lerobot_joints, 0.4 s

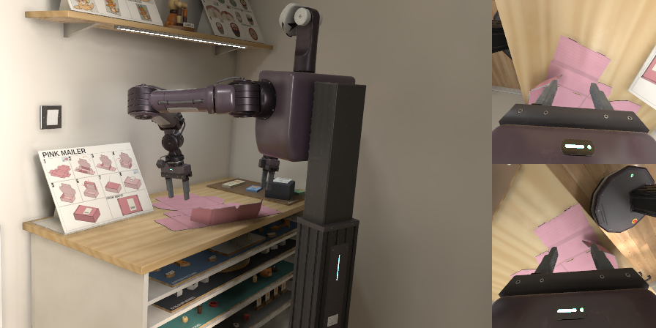R joints 81 53 -98 101 -70 -2 68, 450 -213 111, -3 15 -99, -93 35 8, 64. L joints 82 53 -100 102 -70 -1 69, 449 211 111, -3 -15 -99, 93 35 -8, 64. Torso joints 770. Base. Camera -1112 1118 569, 78 -60 -18, -60 -79 7
{"right_j1.pos": 80.5, "right_j2.pos": 53.3, "right_j3.pos": -98.1, "right_j4.pos": 101.3, "right_j5.pos": -70.4, "right_j6.pos": -1.5, "right_j7.pos": 67.9, "right_grip.pos": 59, "left_j1.pos": 81.9, "left_j2.pos": 52.9, "left_j3.pos": -99.9, "left_j4.pos": 101.7, "left_j5.pos": -69.6, "left_j6.pos": -1.1, "left_j7.pos": 68.8, "left_grip.pos": 58, "t1.pos": 769.6, "forward.pos": 0.0, "left.pos": 0.0, "turn_left.pos": 0.0}

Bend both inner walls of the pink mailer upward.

{"right_j1.pos": 71.3, "right_j2.pos": 53.5, "right_j3.pos": -93.9, "right_j4.pos": 94.7, "right_j5.pos": -68.1, "right_j6.pos": -8.5, "right_j7.pos": 109.1, "right_grip.pos": 59, "left_j1.pos": 72.7, "left_j2.pos": 52.9, "left_j3.pos": -95.6, "left_j4.pos": 95.2, "left_j5.pos": -67.8, "left_j6.pos": -8.4, "left_j7.pos": 110.3, "left_grip.pos": 58, "t1.pos": 769.6, "forward.pos": 0.0, "left.pos": 0.0, "turn_left.pos": 0.0}
